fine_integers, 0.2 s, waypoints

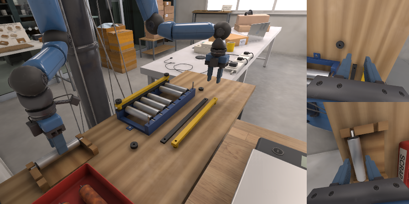R 282 -384 51, 0 0 -100, 100 -3 0, 40. L 520 289 85, 0 0 -100, 100 -2 0, 34. Base. Camera 766 -497 435, -54 66 -52, 79 61 -4
28200,-38397,5075,-22565,-21839,6,3965,52036,28882,8461,22390,21990,-25,3449,0,0,0

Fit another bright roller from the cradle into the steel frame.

28155,-38374,3577,-22617,-21799,7,3965,52046,28880,8459,22391,21990,-26,3449,-11,-3,1
